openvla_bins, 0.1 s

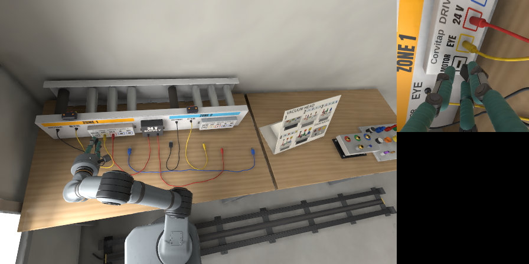R -509 51 933, -23 -56 80, 81 35 48, 25. Base. Camera 1004, 16 -45 -88

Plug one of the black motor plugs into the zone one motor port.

128 125 129 130 127 129 0 128 128 128
